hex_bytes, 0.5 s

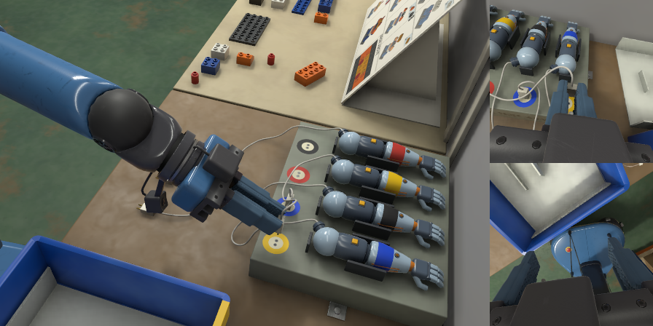R -275 401 240, 0 100 0, -66 0 -75, 94. L 57 478 373, 84 47 -26, -30 0 -95, 13. Camera 576, 3 71 70, 100 -5 0

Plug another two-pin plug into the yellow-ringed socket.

8008008008008008000007377F98697DF8267FFFFF
